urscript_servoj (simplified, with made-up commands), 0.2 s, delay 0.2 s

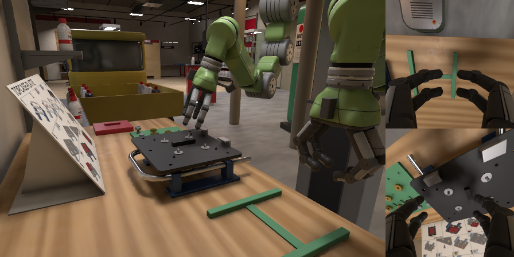R joints -22 -8 42 94 104 148 68, 498 -94 133, 32 -14 -94, 40 92 0, 97, tips 18 -58 147, 18 55 147, -18 57 147, -18 -55 147. L joints 18 -27 78 64 66 -155 -41, 432 311 113, 0 0 -100, -1 100 0, 24, tips 18 20 131, 18 -20 131, -18 -20 131, -18 20 130. Torso joints 770. Base. Camera 818 536 302, -44 -85 -28, -89 46 0
right: servoj([-0.3888, -0.1424, 0.7403, 1.6390, 1.8183, 2.5815, 1.1784])
right: rq_move(59)
right: set_thumb([0.018, -0.058, 0.147])
right: set_index([0.018, 0.055, 0.147])
right: set_middle([-0.018, 0.057, 0.147])
right: set_ring([-0.018, -0.055, 0.147])
left: servoj([0.3102, -0.4718, 1.3623, 1.1249, 1.1478, -2.6997, -0.7228])
left: rq_move(206)
left: set_thumb([0.018, 0.020, 0.131])
left: set_index([0.018, -0.020, 0.131])
left: set_middle([-0.018, -0.020, 0.131])
left: set_ring([-0.018, 0.020, 0.130])
set_torso([0.770])
set_base([0.000, 0.000, 0.0000])

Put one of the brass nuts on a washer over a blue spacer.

right: servoj([-0.2295, -0.2400, 0.8414, 1.6530, 1.9450, 2.6101, 0.8281])
right: rq_move(112)
right: set_thumb([0.018, -0.047, 0.147])
right: set_index([0.018, 0.038, 0.147])
right: set_middle([-0.018, 0.040, 0.147])
right: set_ring([-0.018, -0.038, 0.147])
left: servoj([0.3095, -0.4713, 1.3617, 1.1251, 1.1469, -2.6995, -0.7225])
left: set_thumb([0.018, 0.021, 0.130])
left: set_middle([-0.018, -0.021, 0.130])
left: set_ring([-0.018, 0.021, 0.130])
set_base([0.000, 0.000, -0.0001])
